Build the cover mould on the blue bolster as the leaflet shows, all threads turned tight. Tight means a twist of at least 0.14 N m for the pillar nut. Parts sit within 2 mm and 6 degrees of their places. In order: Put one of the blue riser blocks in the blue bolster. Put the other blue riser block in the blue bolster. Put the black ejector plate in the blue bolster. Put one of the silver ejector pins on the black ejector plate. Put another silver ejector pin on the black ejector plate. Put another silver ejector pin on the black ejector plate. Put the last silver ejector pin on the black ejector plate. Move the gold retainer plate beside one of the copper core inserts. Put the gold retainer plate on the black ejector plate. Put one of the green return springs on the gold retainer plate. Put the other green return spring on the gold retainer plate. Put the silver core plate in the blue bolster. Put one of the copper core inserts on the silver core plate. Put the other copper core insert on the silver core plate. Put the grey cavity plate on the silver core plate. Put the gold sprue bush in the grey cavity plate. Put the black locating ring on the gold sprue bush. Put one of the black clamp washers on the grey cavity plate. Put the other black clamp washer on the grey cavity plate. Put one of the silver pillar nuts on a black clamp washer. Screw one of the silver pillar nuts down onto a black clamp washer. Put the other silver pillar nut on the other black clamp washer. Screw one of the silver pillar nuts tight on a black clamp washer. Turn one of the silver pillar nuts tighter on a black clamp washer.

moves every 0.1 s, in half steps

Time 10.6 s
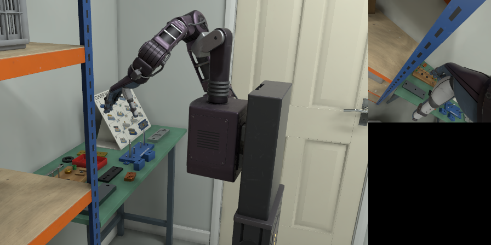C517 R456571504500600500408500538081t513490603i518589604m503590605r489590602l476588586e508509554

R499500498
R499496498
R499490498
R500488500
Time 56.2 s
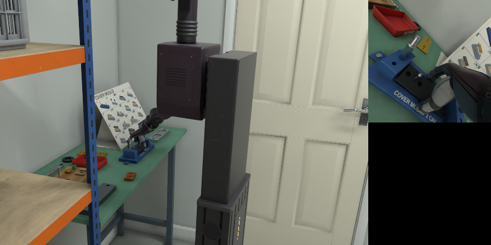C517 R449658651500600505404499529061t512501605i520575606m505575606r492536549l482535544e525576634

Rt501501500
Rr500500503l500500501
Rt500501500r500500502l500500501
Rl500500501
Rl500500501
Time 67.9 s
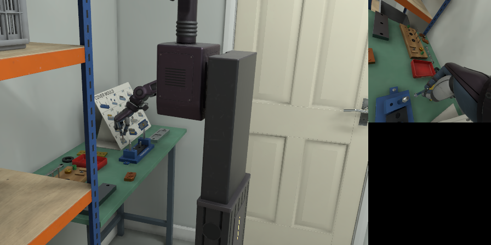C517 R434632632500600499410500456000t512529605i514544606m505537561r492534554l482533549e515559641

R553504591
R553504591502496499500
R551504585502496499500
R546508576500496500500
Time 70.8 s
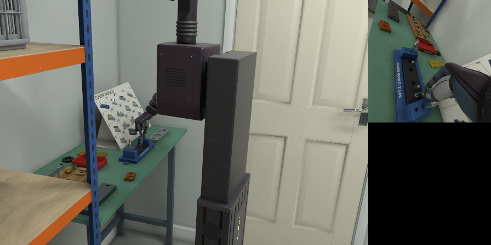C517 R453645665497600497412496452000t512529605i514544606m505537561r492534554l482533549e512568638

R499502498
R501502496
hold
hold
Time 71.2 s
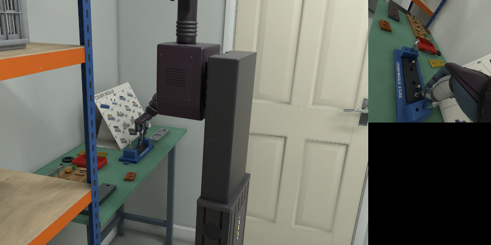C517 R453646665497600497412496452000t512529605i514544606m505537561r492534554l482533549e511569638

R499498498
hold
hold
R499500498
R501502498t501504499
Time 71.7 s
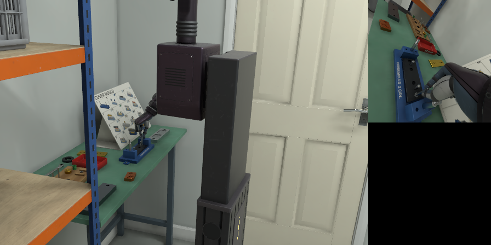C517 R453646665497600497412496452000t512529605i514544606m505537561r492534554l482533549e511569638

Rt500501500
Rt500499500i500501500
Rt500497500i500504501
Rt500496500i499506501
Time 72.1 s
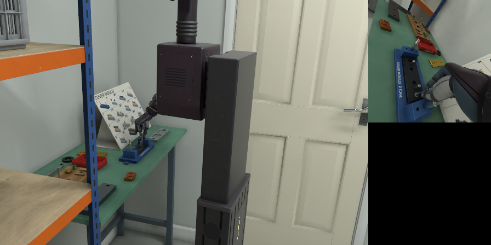C517 R453646665497600497412496452001t512527605i514544606m505537561r492534554l482533549e511569638

Rt500492499i498514499m500500501r500500501l500500501
R499500498t500496499i498511499
Rt500500499i499507499m500500501r500500501
Ri500502500m500500501r500500501
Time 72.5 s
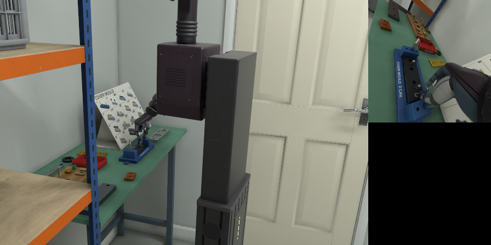C517 R453646665497600497412496452011t512522605i513554605m505537561r492534555l482533550e511570638

hold
hold
hold
R501484496
R499468496l501500500
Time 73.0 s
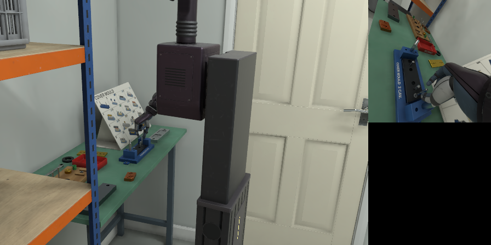C517 R453644665497600497412496452010t512523604i513555606m505537562r492534555l482533550e512569638

R495462489
R487464477500502500500
R475474455500508500500
R461488434500512500500
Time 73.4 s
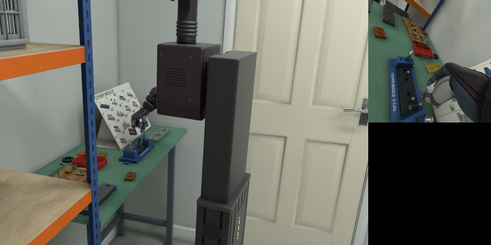C517 R449638658497600497411496455010t512523604i513555606m505537562r492534555l482533550e517563640

R452496418500512500500
R445496409500512500500e491486505
R445498409500514500500
R445498407499516498500
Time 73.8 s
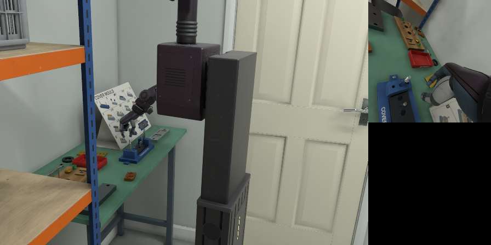C517 R437638639498600498407497465010t512524604i513555606m505537562r492534555l482533550e515560641

R445498407499516498500
R445498409500514500500
R447498407500514500500
R447498409500516500500
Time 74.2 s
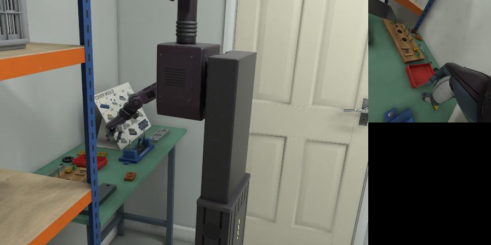C517 R425637619498600498403498474010t512524604i513555606m505537562r492534555l482533550e506561640

R445498409500516500500
R446498411500516500500
R445498409502516499500
R443500408502514499500
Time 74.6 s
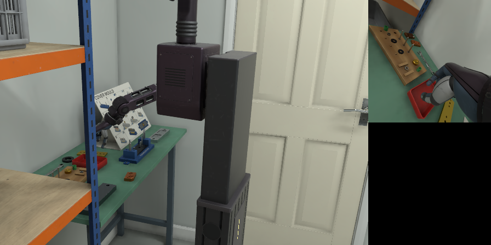C517 R414637602499600499401498484010t512524604i513555606m505537562r492534555l482533550e495571634

R445500409500514500500
R445498409500516500500
R446498411502514499500e432530442
R447500409502514499500e430524437
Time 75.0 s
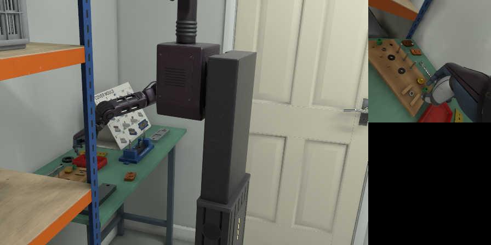C517 R400637581499600499400499497010t512524604i513555606m505537562r492534555l482533550e480580623

R447498407500514500500
R447498409500514500500
R445498409502514499500
R445498409502514501500
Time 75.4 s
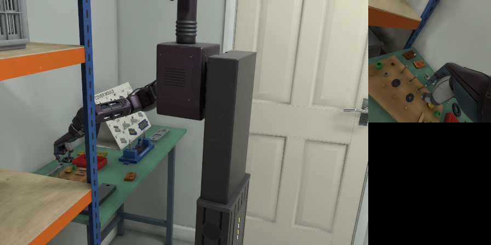C517 R388637561500600500400500508010t512524604i513555606m505537562r492534555l482533550e466585605

R449498415501514502500e444500412
R457498423500512500500
R467500443500508500500
R479502462501506502500
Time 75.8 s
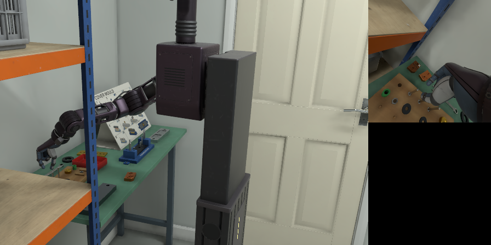C517 R380637548500600500401500515010t512524604i513555606m505537562r492534555l482533550e455584588

R491502482
R500500494
hold
hold
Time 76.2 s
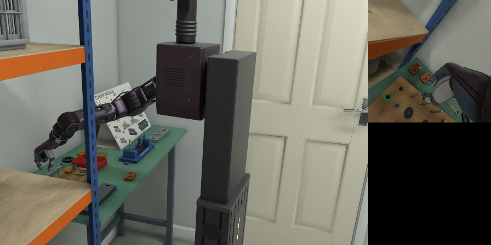C517 R379638545499600500401499516010t512524604i513555606m505537562r492534555l482533550e454584585

hold
hold
R502500499
R502502499
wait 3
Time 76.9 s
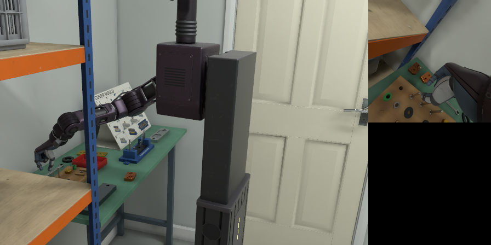C517 R379638545499600500401499516010t512524604i513555606m505537562r492534555l482533550e455585585

R502522499502502499500
R502544501
R500546500500502500500
R500536500e499502488
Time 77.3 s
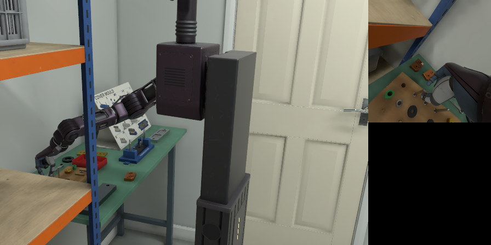C517 R379645546500600500402500518010t512524604i513555606m505537562r492534555l482533550e455587582

R502520499e497498497
Re498498499
R501500498
hold
Rt500504500i500494500
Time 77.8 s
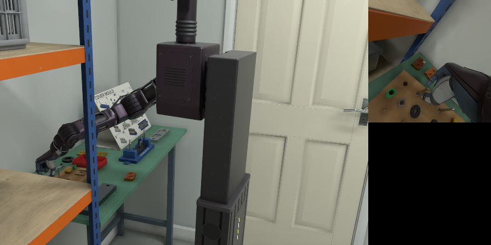C517 R379648546500600500402500518010t512524604i513555606m505537562r492534555l482533550e455586581

hold
Ri501494500
Rt500504500i501494500
Ri501494500
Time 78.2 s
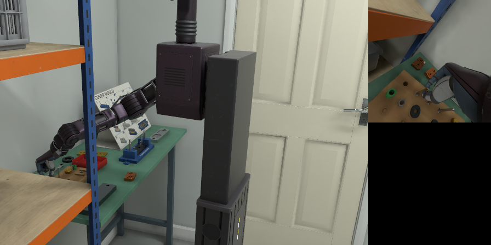C517 R379648546500600500402500518002t513528604i514548606m505537562r492534555l482533550e455586581

Rt500504500i501494499
Rt500504500
Rt500502500r500500499
Rm500500499l500500499
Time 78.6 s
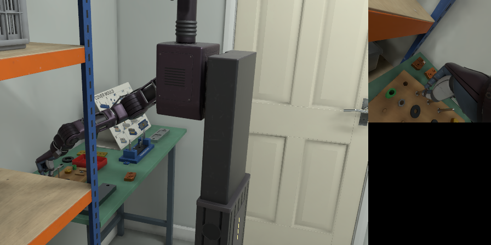C517 R379648546500600500402500518000t512529605i514545606m505537562r492534555l482533550e455586581

Rt501501499m500500498r500500498
Rl500500499
hold
hold
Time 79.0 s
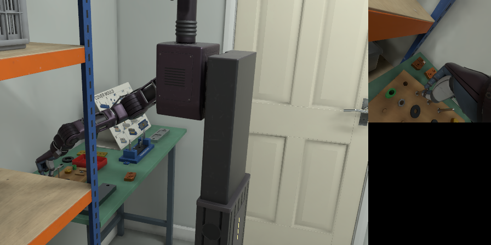C517 R379648546500600500402500518000t513529605i514545606m505537560r492534554l482533549e455586581

R502486499
R502470499
R506456507500496500500
R513446517500492500500
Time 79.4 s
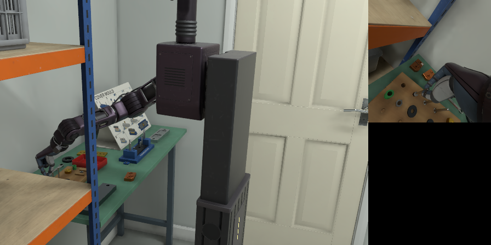C517 R379642546500600500401500517000t513529604i514544606m505537560r492534554l482533549e455585585

R518440528500488500500
R525444537500488500500
R536462554500488500500e526484578
R549486569499486498500e541486586
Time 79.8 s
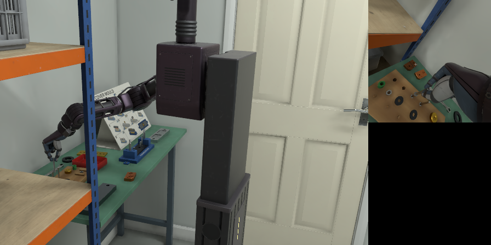C517 R384632553499600500400499509000t513529604i514544606m505537560r492534554l482533549e459582599

R554498582499488498500e556490588
R558502588500490500500e563490584
R558504588500492500500e568486579
R557504586499494498500
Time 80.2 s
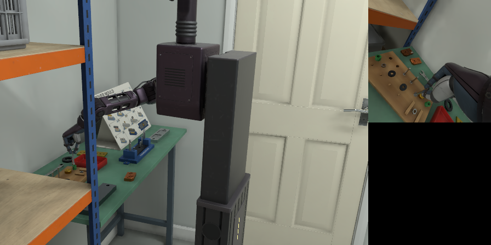C517 R396631572499600500400499501000t513529604i514544606m505537560r492534554l482533549e472579618

R557504586
R557504584
R557504586502502499500
R557504586502504499500
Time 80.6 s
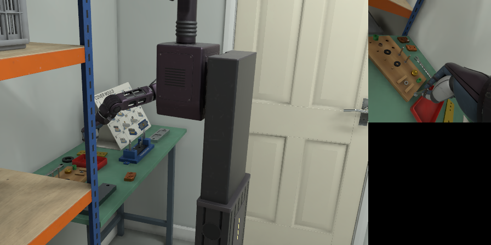C517 R410632594500600500400500499000t513529604i514544606m505537560r492534554l482533549e489575630

R557504586500508500500e572468540
R555502586500510500500e568464535
R555502586500512500500
R557504586500514500500
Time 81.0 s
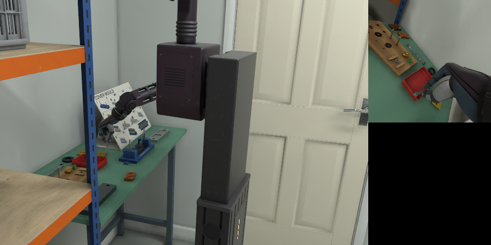C517 R422633613499600500400499506000t513529604i514544606m505537560r492534554l482533549e504568638

R557504586499516498500
R557504586499520498500
R555506586502522499500
R555508586502524499500
